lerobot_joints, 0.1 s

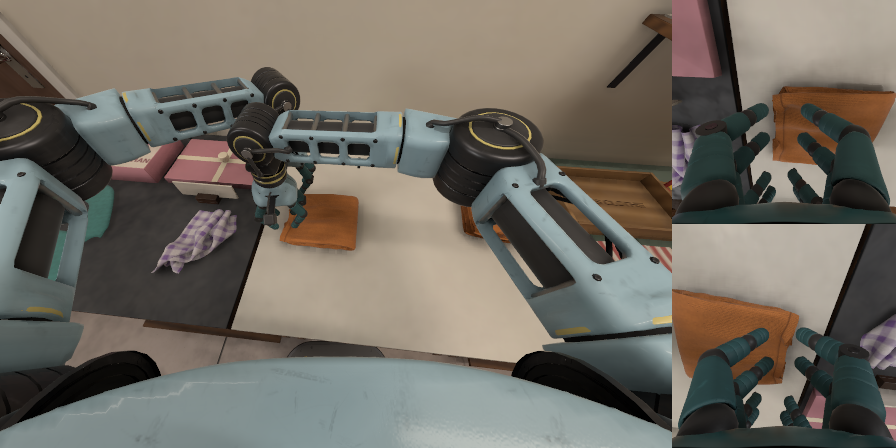R joints 92 -6 -93 76 -88 86 167, 415 120 85, 1 1 -100, -9 100 1, 27, tips 18 -23 130, 19 20 130, -19 20 130, -19 -20 130. L joints 97 28 -101 84 -83 84 -39, 521 109 85, -1 1 -100, -8 -100 -1, 33, tips 19 25 131, 19 -24 130, -19 -24 131, -19 24 131. Torso joints 627. Base. Head 0 57. Camera 124 1 513, 54 0 -84, 0 -100 0
{"right_j1.pos": 91.6, "right_j2.pos": -5.9, "right_j3.pos": -93.4, "right_j4.pos": 76.2, "right_j5.pos": -88.0, "right_j6.pos": 86.1, "right_j7.pos": 167.0, "right_grip.pos": 24, "right_thumb_x.pos": 18.3, "right_thumb_y.pos": -23.1, "right_thumb_z.pos": 130.2, "right_index_x.pos": 18.6, "right_index_y.pos": 20.1, "right_index_z.pos": 130.0, "right_middle_x.pos": -18.6, "right_middle_y.pos": 19.8, "right_middle_z.pos": 129.9, "right_ring_x.pos": -18.6, "right_ring_y.pos": -19.8, "right_ring_z.pos": 129.9, "left_j1.pos": 97.0, "left_j2.pos": 27.5, "left_j3.pos": -100.9, "left_j4.pos": 83.9, "left_j5.pos": -83.2, "left_j6.pos": 83.8, "left_j7.pos": -39.0, "left_grip.pos": 29, "left_thumb_x.pos": 18.6, "left_thumb_y.pos": 25.1, "left_thumb_z.pos": 131.1, "left_index_x.pos": 18.6, "left_index_y.pos": -23.7, "left_index_z.pos": 130.5, "left_middle_x.pos": -18.6, "left_middle_y.pos": -24.3, "left_middle_z.pos": 130.8, "left_ring_x.pos": -18.6, "left_ring_y.pos": 23.7, "left_ring_z.pos": 130.6, "t1.pos": 627.0, "forward.pos": 0.0, "left.pos": 0.0, "turn_left.pos": 0.0, "pan.pos": 0.0, "tilt.pos": 57.2}

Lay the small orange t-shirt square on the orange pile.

{"right_j1.pos": 91.7, "right_j2.pos": -1.1, "right_j3.pos": -93.3, "right_j4.pos": 82.0, "right_j5.pos": -88.2, "right_j6.pos": 85.5, "right_j7.pos": 167.6, "right_grip.pos": 31, "right_thumb_x.pos": 18.4, "right_thumb_y.pos": -25.5, "right_thumb_z.pos": 130.6, "right_index_x.pos": 18.6, "right_index_y.pos": 25.4, "right_index_z.pos": 130.9, "right_middle_x.pos": -18.6, "right_middle_y.pos": 25.1, "right_middle_z.pos": 130.9, "right_ring_x.pos": -18.6, "right_ring_y.pos": -24.9, "right_ring_z.pos": 131.0, "left_j1.pos": 97.0, "left_j2.pos": 24.2, "left_j3.pos": -100.9, "left_j4.pos": 82.6, "left_j5.pos": -83.5, "left_j6.pos": 84.3, "left_j7.pos": -36.9, "left_grip.pos": 30, "left_thumb_x.pos": 18.6, "left_thumb_y.pos": 25.5, "left_thumb_z.pos": 131.2, "left_index_x.pos": 18.6, "left_index_y.pos": -24.8, "left_index_z.pos": 130.7, "left_middle_x.pos": -18.6, "left_middle_y.pos": -25.5, "left_middle_z.pos": 131.0, "left_ring_x.pos": -18.6, "left_ring_y.pos": 24.7, "left_ring_z.pos": 130.8, "t1.pos": 627.0, "forward.pos": -0.1, "left.pos": 0.3, "turn_left.pos": 0.0, "pan.pos": 0.0, "tilt.pos": 57.2}
